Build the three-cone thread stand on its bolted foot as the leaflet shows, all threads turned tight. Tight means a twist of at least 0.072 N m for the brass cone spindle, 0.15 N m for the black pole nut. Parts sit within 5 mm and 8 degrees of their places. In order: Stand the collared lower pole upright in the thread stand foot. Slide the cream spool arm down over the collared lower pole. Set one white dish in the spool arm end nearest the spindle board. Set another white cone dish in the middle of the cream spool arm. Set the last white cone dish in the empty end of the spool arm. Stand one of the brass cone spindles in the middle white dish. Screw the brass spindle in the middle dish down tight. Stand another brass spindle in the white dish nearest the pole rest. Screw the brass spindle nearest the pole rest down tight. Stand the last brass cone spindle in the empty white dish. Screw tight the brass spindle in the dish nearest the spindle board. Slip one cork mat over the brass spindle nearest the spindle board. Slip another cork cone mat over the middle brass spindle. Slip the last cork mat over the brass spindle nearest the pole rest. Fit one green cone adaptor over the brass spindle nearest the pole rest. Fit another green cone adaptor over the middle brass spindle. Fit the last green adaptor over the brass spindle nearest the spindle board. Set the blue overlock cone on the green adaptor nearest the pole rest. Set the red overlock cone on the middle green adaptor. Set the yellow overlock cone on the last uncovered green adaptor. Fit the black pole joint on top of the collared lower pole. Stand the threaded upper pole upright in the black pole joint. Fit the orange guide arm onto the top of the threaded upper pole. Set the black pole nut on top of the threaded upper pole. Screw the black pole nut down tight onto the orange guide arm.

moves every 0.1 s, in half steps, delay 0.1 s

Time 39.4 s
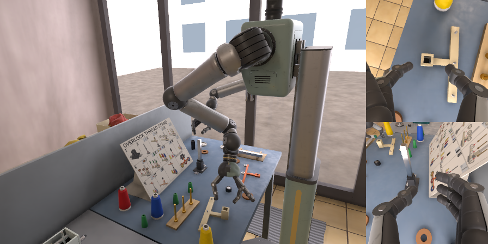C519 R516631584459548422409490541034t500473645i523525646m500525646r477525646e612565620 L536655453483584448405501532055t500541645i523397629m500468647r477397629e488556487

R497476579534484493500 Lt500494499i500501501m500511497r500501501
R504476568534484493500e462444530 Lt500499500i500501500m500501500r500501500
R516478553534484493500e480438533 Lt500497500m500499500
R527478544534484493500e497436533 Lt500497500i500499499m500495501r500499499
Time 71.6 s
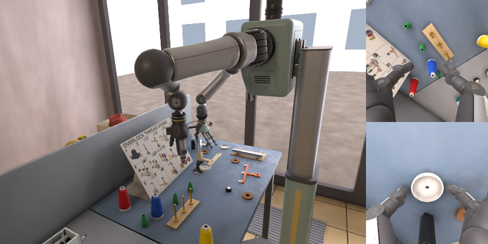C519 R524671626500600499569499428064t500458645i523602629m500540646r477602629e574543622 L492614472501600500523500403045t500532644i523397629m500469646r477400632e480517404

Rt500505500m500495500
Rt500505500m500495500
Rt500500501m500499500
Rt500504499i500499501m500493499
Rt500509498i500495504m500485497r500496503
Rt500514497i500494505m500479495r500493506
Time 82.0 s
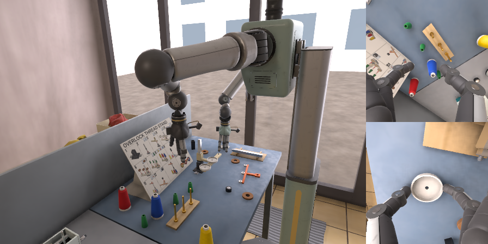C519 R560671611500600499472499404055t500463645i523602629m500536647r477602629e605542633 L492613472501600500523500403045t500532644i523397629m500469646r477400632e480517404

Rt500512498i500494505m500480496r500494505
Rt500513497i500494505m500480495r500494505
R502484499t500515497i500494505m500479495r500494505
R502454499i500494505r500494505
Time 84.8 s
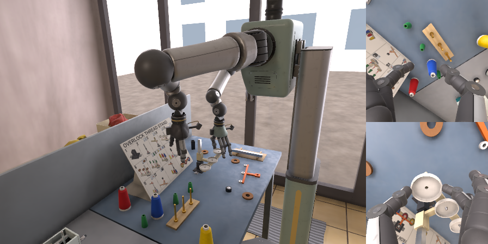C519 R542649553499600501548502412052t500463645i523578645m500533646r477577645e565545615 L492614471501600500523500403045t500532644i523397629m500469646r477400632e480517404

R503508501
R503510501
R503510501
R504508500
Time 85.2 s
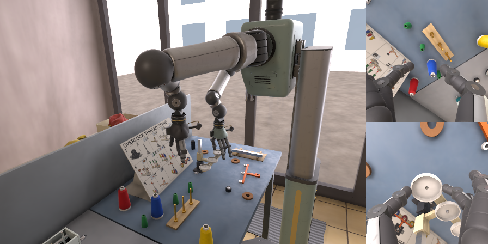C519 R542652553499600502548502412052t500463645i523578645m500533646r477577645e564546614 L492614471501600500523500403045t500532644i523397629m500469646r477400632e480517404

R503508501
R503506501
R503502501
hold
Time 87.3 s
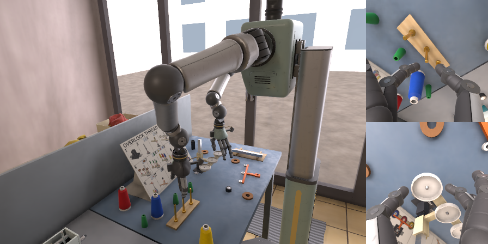C519 R542651553499600502548502413067t500456645i523585641m500542647r477585641e564545614 L492646456501600501523500403022t500523644i523399630m500483645r477402633e487526397

R541442562499480498500i500510492r500509493 Lr500497498
R546446575499476498500r500505496 Lt500500501
R547448577499474498500i500504497r500504496 Lr500496496
R547448577499474498500r500503497e583440555
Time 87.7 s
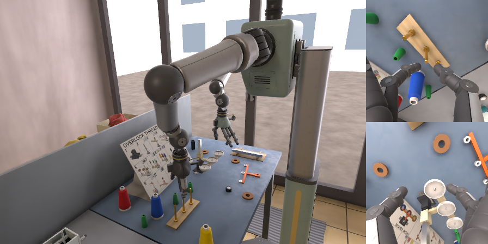C519 R549638564500600501559501419069t500455645i523600631m500543647r477599632e574534626 L492646456501600501523501403021t500521644i523399630m500482647r477401632e487526397

R546446575499476498500r500503497e594442550
R546446575500476500500e602446540
R548448574500476500500e607446533
R547450572499476498500e607454521
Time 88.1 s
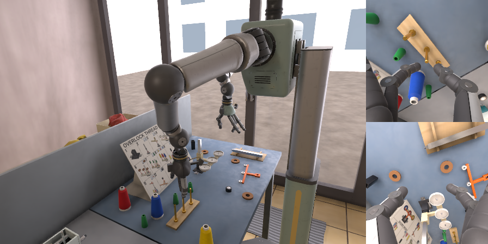C519 R558626581500600500573500432069t500456645i523603629m500543647r477599632e595522636 L492646456501600501523501403022t500521645i523399630m500481647r477398629e487526397

R544450572499476498500r500504496
R537458560499480498500
R527470544502486499500
R514484522502492499500
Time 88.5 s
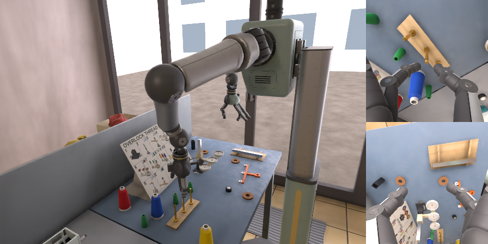C519 R568616596500600499584499445069t500456645i523603629m500543647r477600632e618514639 L493646457501600501523501403022t500521645i523399630m500481647r477398629e487526397

R504494507
hold
hold
L502516499
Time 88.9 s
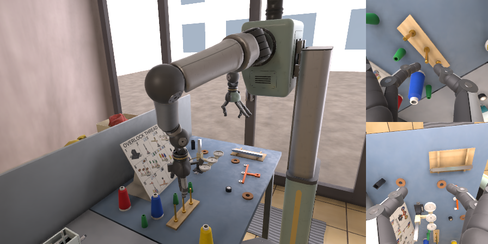C519 R569614599501600499586499448069t500456645i523603629m500543647r477600632e622513639 L492646457501600501523501403022t500521645i523399630m500481647r477398629e487526397

L502532499499500503500
L502536499
L500530500
L500518500
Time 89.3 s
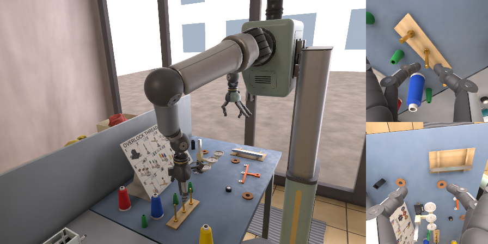C519 R569614599501600500585499448069t500456645i523603629m500543647r477600632e622513639 L492651457500600500523500403022t500521645i523399630m500481647r477398629e486529400

hold
hold
hold
Lt500497500m500504500
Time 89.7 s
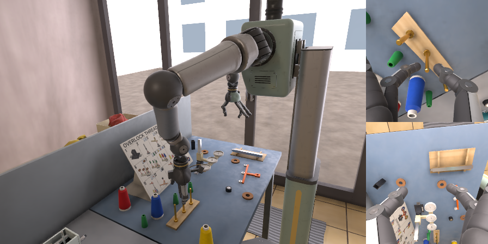C519 R569614599501600500585499448069t500456645i523603629m500543647r477600632e622513639 L492654457500600500523500403022t500521645i523399630m500481647r477398629e485530400

Lt500495500m500505500
Lt500495500m500505500
Lt500495500m500505500
Lt500495500m500505500
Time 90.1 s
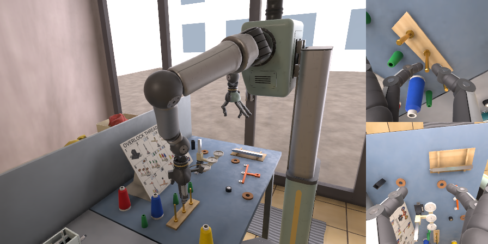C519 R569614599501600500585499448069t500456645i523603629m500543647r477600632e622513639 L492654457500600501523501403013t500517645i523399630m500486647r477398629e485530400

Lt500495500m500505500
Lt500495500m500505500
Lt500495500m500503500
Lt500495498i500500499m500509496r500501501
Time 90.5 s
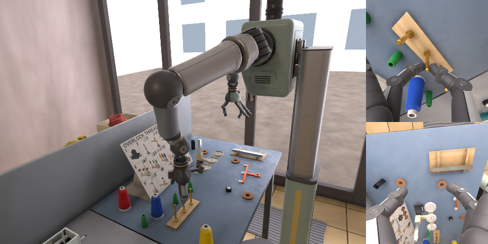C519 R569614599501600500585499448069t500456645i523603629m500543647r477600632e622513639 L492654457500600501523501403005t500512645i523399630m500490647r477398629e485530400

Lt500489494i500503502m500519490r500504504
Lt500485492i500505504m500526485r500506505
Lt500485492i500506504r500506505
L502482499t500487494i500504503m500521489r500506505
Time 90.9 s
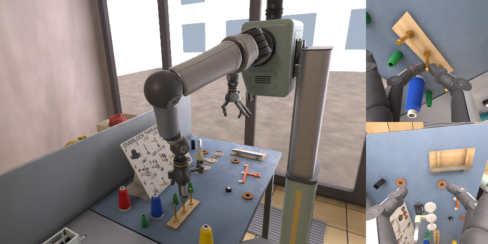C519 R569614599501600500585499448069t500456645i523603629m500543647r477600632e622513639 L492654457500600501523501403001t500511644i523406636m500492646r477402633e485530400

L503450501t500492497i500503502m500514494r500506505
L507424507t500494498i500501501m500511496r500507505
L514410519t500493497m500513494r500506504
L522414540t500491496m500516493
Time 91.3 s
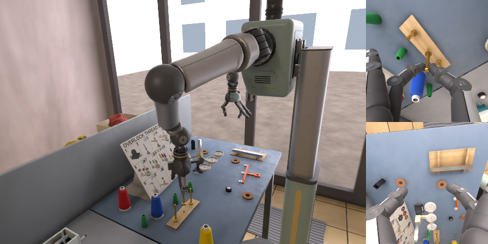C519 R569614599501600500585499448069t500456645i523603629m500543647r477600632e622513639 L493642458500600501523501403002t500511645i523412641m500491647r477409639e487526397

L532430563t500489495m500518491r500504503e461492547
L539450579t500488494m500521489r500505503e443504580
L543468589t500486493m500523488r500503502e439516603
L548478593t500485492m500525486r500500499e442522620
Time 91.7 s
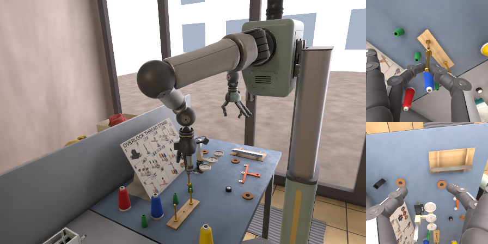C519 R569614599501600500585499448069t500456645i523603629m500543647r477600632e622513639 L500628472500600501523501403001t500511644i523411640m500492646r477414642e481524405

L549482592t500485493r500500499e450518632
L550482593t500490496m500518492r500501501e455502645
L550482593t500494498i500501500m500511495r500506503e465484653
L549482592r500505502e480470658
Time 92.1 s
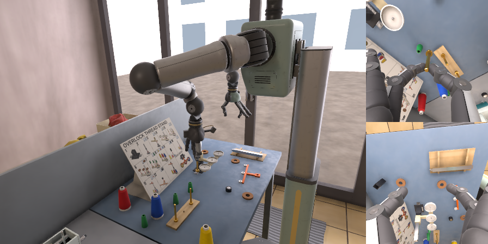C519 R569614599501600500585499448069t500456645i523603629m500543647r477600632e622513639 L510625492500600500523500403001t500511644i523411640m500492647r477414642e469527434

L548482593501500502500r500500499e494464654
L548482593i500504502r500501500e508468643
L548482590i500506503r500503501e519480622
L548482590e530474618
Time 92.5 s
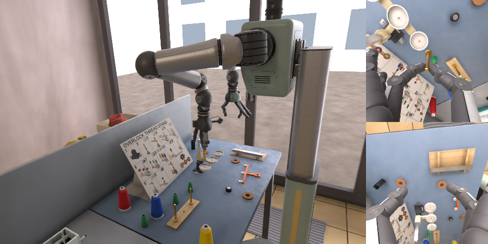C519 R569614599501600500585499448069t500456645i523603629m500543647r477600632e622513639 L520621512499600500523500403002t500511645i523414641m500491647r477418643e468520467

L547488588i500505502e538476611
L543508581i500504502e539500591
L536540567
L525558544t500492497i500503501m500513494
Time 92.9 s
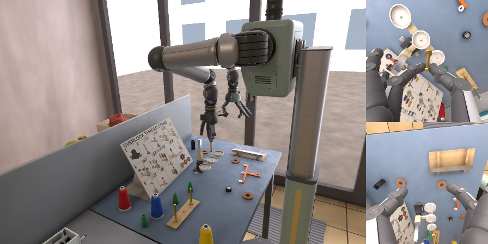C519 R569614599501600499585499448069t500456645i523603629m500543647r477600632e622513639 L530622531498600499523500403002t500511645i523420644m500491647r477422645e476517491

L510562517
L503546501t500491496i500501500m500516493e509542499
L500520496t500489495m500518491e504524495
Lt500491496m500515493e501510497
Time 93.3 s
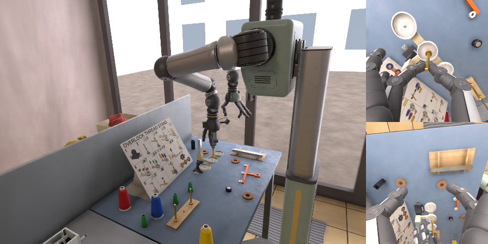C519 R569614599501600500585499448069t500456645i523603629m500543647r477600632e622513639 L532633535499600499523500403001t500511645i523423645m500492647r477422645e480527497

Lt500493497m500511495r500501501
L502498499
R501498497 L501500497503500501500
L497502495506500501500
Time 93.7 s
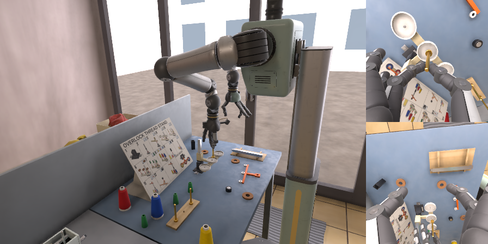C519 R569614599501600499585499448069t500456645i523603629m500543647r477600632e622513639 L532633535499600500523500403002t500511645i523423645m500491647r477422645e480528496

L495506491508500502500
L495506491510500501500
L498506492507500500500
L500508496
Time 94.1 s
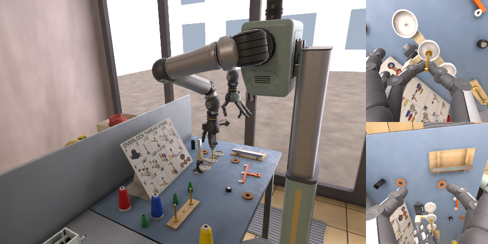C519 R569614599501600499585499448069t500456645i523603629m500543647r477600632e622513639 L531634534498600506523506403002t500511645i523422645m500491647r477423646e479529493

L502508499503500501500
L502508499
L501506497
hold
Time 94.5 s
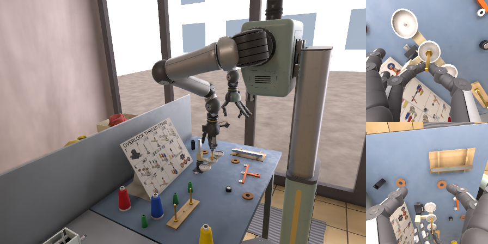C519 R569614599501600499585499448069t500456645i523603629m500543647r477600632e622513639 L531637534498600507523508403002t500511645i523422645m500491647r477423646e478531492

hold
L499500498493500500500
L499500498487506498500
L501498502490544499500
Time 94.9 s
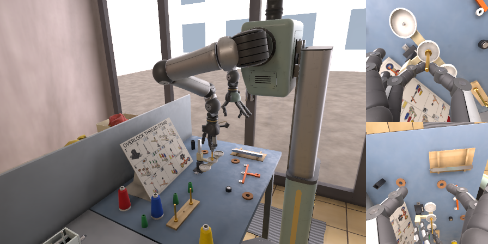C519 R569614599501600500585499448069t500456645i523603629m500543647r477600632e622513639 L531637534498600504522504403002t500511645i523422645m500491647r477423646e479531493

L501498502496584500500t500495498m500510496
L503498501498602501500t500494497m500511495e507470524
L502498499499606503500t500492497m500512495
L502500499499608503500t500491496m500514493
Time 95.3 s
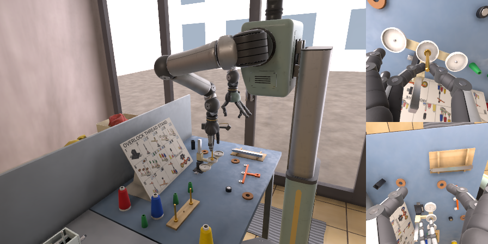C519 R569614599501600499585499448069t500456645i523603629m500543647r477600632e622513639 L531637535499600501463501407002t500512645i523422645m500492647r477423646e480527497

L503500501498608501500t500490496m500516493e514468527
L504498500497606502500t500489495m500517491
L504498500498604501500t500488494m500519490
L503498498498606501500m500518491e515466524
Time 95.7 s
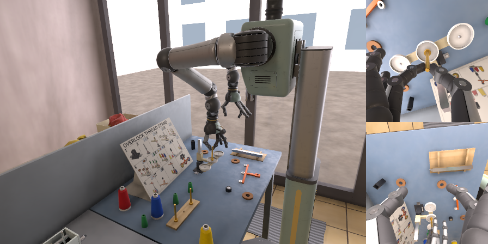C519 R569614599501600499585499448069t500456645i523603629m500543647r477600632e622513639 L531637535498600501407499463001t500511645i523422645m500492646r477423646e483520503

L502498496498606501500e512482516
L504498495499606503500e507494507
L504498495498606501500e500500500
L504498495498606501500e504500502
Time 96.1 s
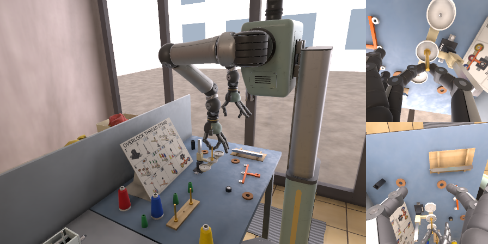C519 R569614599501600499585499448069t500456645i523603629m500543647r477600632e622513639 L532637535498600501409498541000t500510644i523422645m500493646r477423646e485515506

L502498496499606503500e503504501
L501498494499608503500e501496502
L501498494498606501500e497504495
L500498496497606502500e500500500
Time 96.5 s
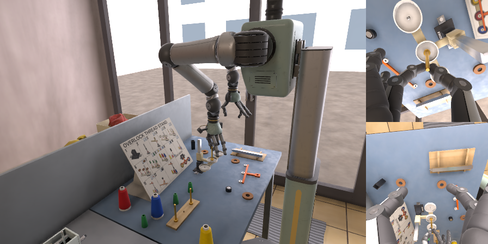C519 R569614599501600499585499448069t500456645i523603629m500543647r477600632e622513639 L532637534499600501466498594000t500510644i523422645m500493646r477423646e485515506

L500500496499606503500e498504497
L500500496499606503500e498504497
L497500495498604501500e497502495
L498498497498608501500e500494500
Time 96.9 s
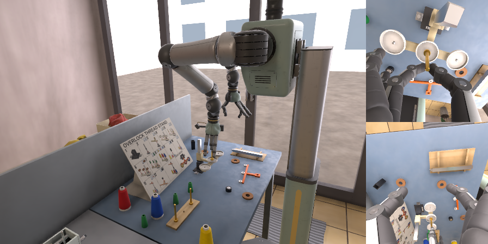C519 R569614599501600499585499448069t500456645i523603629m500543647r477600632e622513639 L532637534498600501543500590000t500510644i523422645m500493646r477423646e484516505

L496498498499606503500e499498498
L496500498499606503500e499500498
L498500497498598501500e498502497
L499500498498562501500e498506497
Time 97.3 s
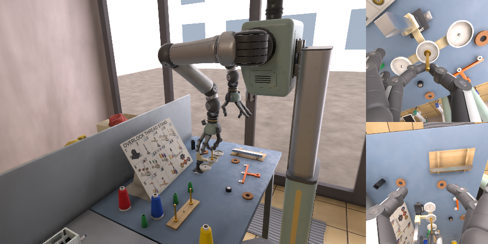C519 R569614599501600499585499448069t500456645i523603629m500543647r477600632e622513639 L532637534498600501595501533000t500510644i523422645m500493646r477423646e484515505

L499500498
hold
hold
L501500497500502500500t500492497m500513494
Lt500497499m500505498
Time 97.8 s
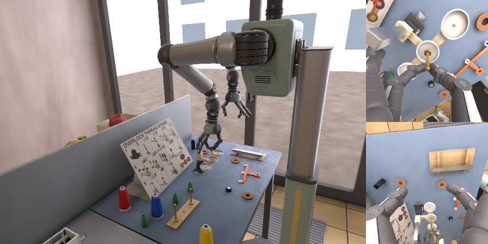C519 R569614599501600499585499448069t500456645i523603629m500543647r477600632e622513639 L531637534498600501599501515000t500510644i523422645m500493646r477423646e484516505

L500498500t500501500m500499500
L499496503500492500500
L499496503502454499500
L499498498502414499500t500500499m500499500
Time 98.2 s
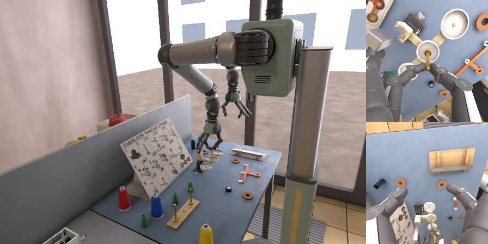C519 R569614599501600499585499448069t500456645i523603629m500543647r477600632e622513639 L531637534498600501599501516004t500512645i523422645m500491646r477423646e484516505

L500498496502394499500t500502499i500498499m500497499r500498499
L500500496502392499500t500506500i500491495m500493500r500491495
L501500497504392500500t500507500i500486493r500486492
L502500496503390498500t500504501i500482489r500486492e492528479
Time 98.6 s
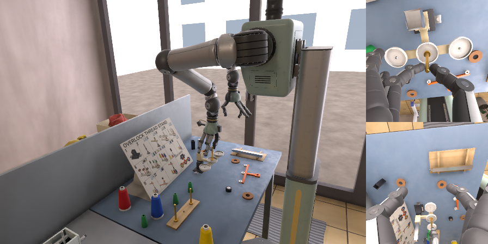C519 R569614599501600499585499448069t500456645i523603629m500543647r477600632e622513639 L531636534499600501564500577009t500515644i523420644m500488646r477421644e481522500

L502500496502392499500t500501500i500486491r500487491
L502500496502392499500i500489492r500489492
L502498496502392499500t500499500i500493495r500491493
L501498497502392499500
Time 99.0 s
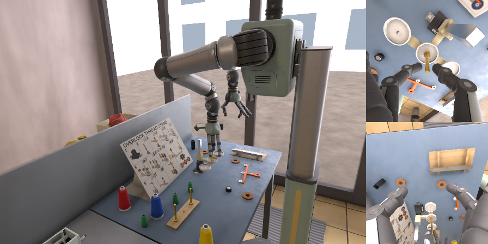C519 R569614599501600499585499448069t500456645i523603629m500543647r477600632e622513639 L532637534499600501488499599017t500519645i523401633m500484646r477404634e480529496

L501500497502392499500i500499499r500496497
L502500496502392499500i500499499e502526487
L501498497503392501500i500498498e500502500
L502498499503392501500e498498501
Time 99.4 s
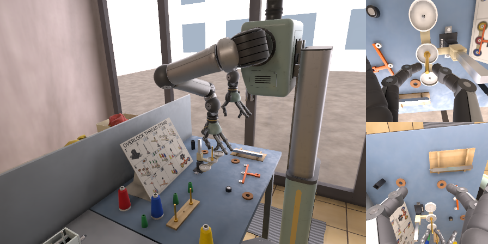C519 R569614599501600499585499448069t500456645i523603629m500543647r477600632e622513639 L532637534499600501419499559017t500518645i523399631m500484646r477397629e480536492

L502498499503394498500e498494501
L501500497503392498500e500498500
L499498498502390499500e502504499
L501498497502392499500e499496503
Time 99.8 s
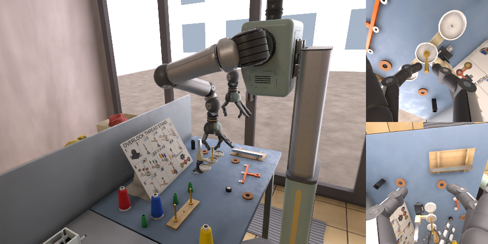C519 R569614599501600499585499448069t500456645i523603629m500543647r477600632e622513639 L532636535498600501402499482016t500518645i523399631m500484646r477397629e480535492

L501498497502392499500
L502500499503392498500e500498500
L501500497503392498500e500498500
L499498498502392499500e499496503
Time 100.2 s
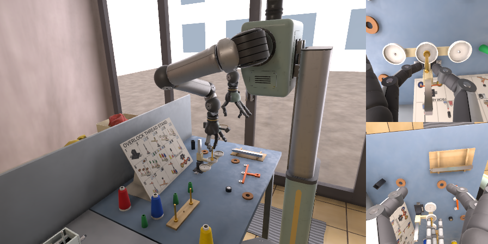C519 R569614599501600499585499448069t500456645i523603629m500543647r477600632e622513639 L532637535499600501446500416016t500518645i523399631m500484646r477397629e480535492

L501498497502392499500e500500500
L501498497503398501500
L500500496502438499500
L500500496502478499500
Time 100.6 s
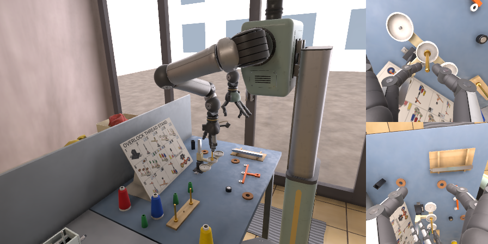C519 R569614599501600499585499448069t500456645i523603629m500543647r477600632e622512639 L532636535498600501522501403016t500518645i523399631m500484646r477397629e480536492

hold
hold
hold
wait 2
L500498496
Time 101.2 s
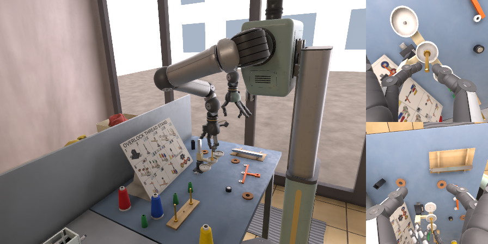C519 R569614599501600499585499448069t500456645i523603629m500543647r477600632e622513639 L531637535499600501532502405016t500518645i523399631m500484646r477397629e480537491

hold
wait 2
Lt500497500i500498498m500503500
L503500498t500496500m500505500
Lt500496500
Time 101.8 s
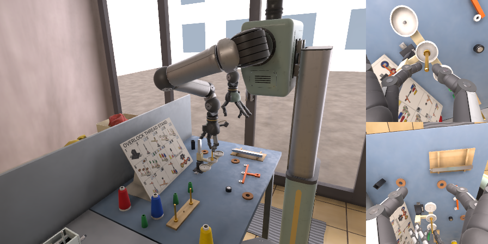C519 R569614599501600499585499448069t500456645i523603629m500543647r477600632e622513639 L531636534499600501532502405016t500518645i523399631m500484646r477397629e480537490

Lt500496500m500505500
Lt500496500m500505500
Lt500496500m500502500
Lt500496500m500500499
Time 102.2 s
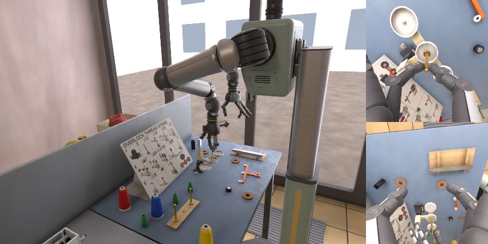C519 R569614599501600499585499448069t500456645i523603629m500543647r477600632e622513639 L532637535499600501532502405006t500513645i523400631m500489647r477397629e480537491

L501498497498506501500t500499499i500498498m500505498e501492509
L501498497498542501500t500495497i500500499m500513495r500502502e501484513
L502498499498582501500t500491495i500503503m500520491r500506505
L501498497498598501500t500488495i500506504m500520491r500508506e501472516
